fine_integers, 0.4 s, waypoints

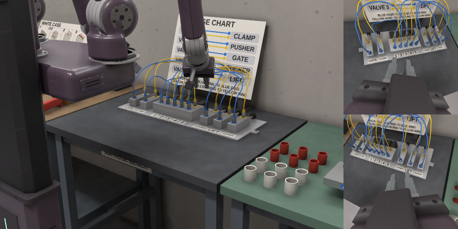R 435 -198 206, 61 32 -73, 47 -88 0, 24. L 435 101 215, 64 -25 -73, -37 -93 0, 23. Base. Camera -730 -1020 621, 73 59 -34, 63 -78 -2
43493,-19775,20615,-26817,-6675,-10664,2436,43544,10068,21512,27461,-5264,10946,2349,0,0,0

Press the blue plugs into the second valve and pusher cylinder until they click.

43337,-19901,20815,-26846,-6714,-10761,2436,43263,10099,21712,27425,-5273,11025,2349,-8,4,-1
